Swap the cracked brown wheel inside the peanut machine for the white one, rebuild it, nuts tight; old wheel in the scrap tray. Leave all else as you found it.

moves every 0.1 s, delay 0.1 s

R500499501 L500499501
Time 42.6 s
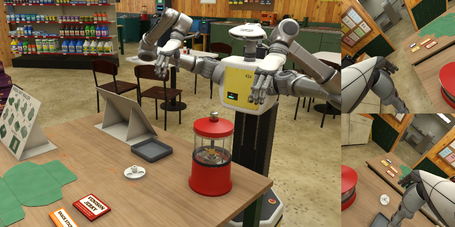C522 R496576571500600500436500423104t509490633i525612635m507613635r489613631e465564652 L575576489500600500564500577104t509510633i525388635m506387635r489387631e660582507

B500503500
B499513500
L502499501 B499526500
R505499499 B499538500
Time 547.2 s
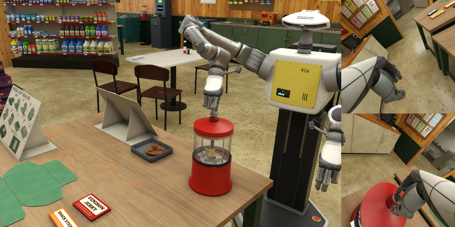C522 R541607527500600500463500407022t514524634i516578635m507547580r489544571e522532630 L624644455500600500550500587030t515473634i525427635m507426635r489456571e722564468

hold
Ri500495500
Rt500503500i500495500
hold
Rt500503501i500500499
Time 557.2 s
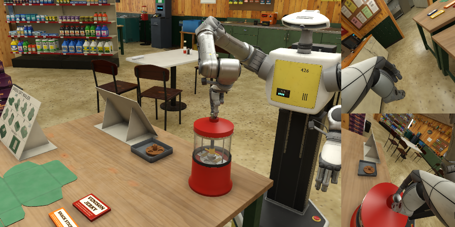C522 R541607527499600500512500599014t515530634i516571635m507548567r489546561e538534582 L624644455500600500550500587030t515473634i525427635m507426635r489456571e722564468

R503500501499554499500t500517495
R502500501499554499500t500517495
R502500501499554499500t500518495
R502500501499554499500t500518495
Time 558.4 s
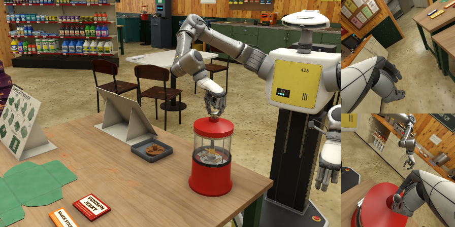C522 R541607527501600501580500439015t515528634i517570635m507548567r489546561e523531621 L624644455500600500550500587030t515473634i525427635m507426635r489456571e722564468

R501500500t501519495
Rt500513497i501490497
R501500501499497500500t500504499i500497499
R501500501500491500500t500499500i500501500
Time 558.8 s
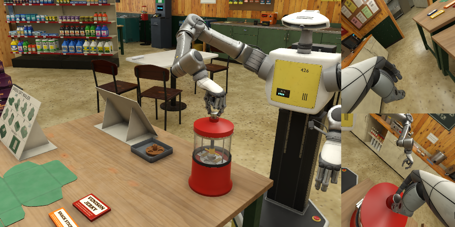C522 R541607527501600501580500440015t515528634i517570635m507548567r489546561e523531621 L624644455500600500550500587030t515473634i525427635m507426635r489456571e721564468

R500500501500474501500
R500500500500457501500t500499500
R501500500500448500500t500499500i500501500
R501500500501446500500t499497500i500503500e511513446
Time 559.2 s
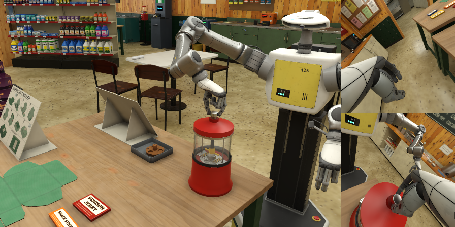C522 R541607527500600500597500478018t515526634i517572635m507548567r489546561e523536609 L624644455500600500550500587030t515473634i525427635m507426635r489456571e722564468

R501499501501445500500t499495500i500506500m500499504r500499503
R501498502501445501500t500497500m500498507r500498506
R501499502501446501500t500499500m500498508r500497507
R501499501502446501500m500500507r500499506e523501459
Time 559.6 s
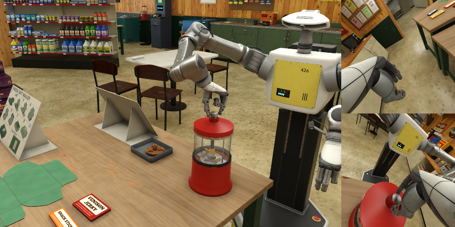C522 R541607527500600499586500551024t514522634i516577635m507547573r489544565e529539592 L624644455500600500550500587030t515473634i525427635m507426635r489456571e722564468

R501499501502446501500t500501500m500501506r500500505
R501498501501446501500r500500503
R500499502501446501500
R500498502501446502500r500500501e518485488
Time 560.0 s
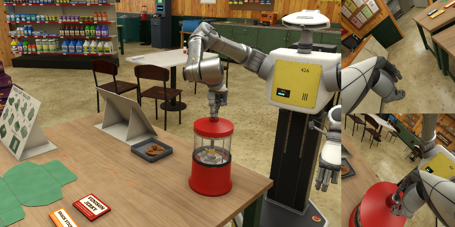C522 R541607527501600499536500593023t514523634i517578635m507547579r489544570e535537584 L624644455500600500550500587030t515473634i525427635m507426635r489456571e722564468

R499498501501446502500
R500498501500446501500
R500498501500446501500e505481509
R499499502500446501500
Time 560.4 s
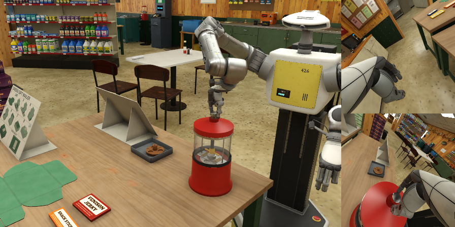C522 R541607527500600499453501588023t514523634i517578635m507547580r489544571e540529584 L624644455500600500550500587030t515473634i525427635m507426635r489456571e722564468

R499498502500446501500
R500498501500446501500e493486526
R500498501500446501500
R500498502500446500500
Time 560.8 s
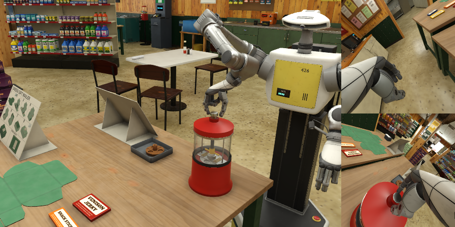C522 R541607527500600500405500531023t514523634i517578635m507547580r489544571e537522595 L624644455500600500550500587030t515473634i525427635m507426635r489456571e722564468

R500498502500447500500e482499543
R499499502499447500500
R500499502499446500500
R500499502499446500500e477516550
